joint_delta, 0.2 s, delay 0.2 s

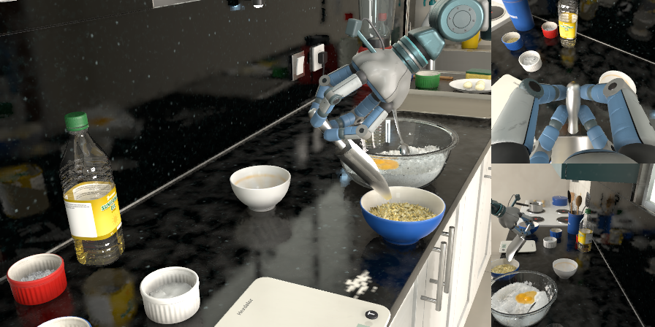R joints 124 -20 -34 130 -40 34 128, 78 -477 232, 38 -68 -62, -85 1 -53, 27, tips 0 -24 157, 25 0 157, 0 22 157, -22 0 157. Torso joints 547. Camera 874 -111 509, -77 -52 -37, -54 84 -7

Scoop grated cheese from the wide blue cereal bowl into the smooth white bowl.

R536493508505461478490485t500521490i470498484m501470482r529498483
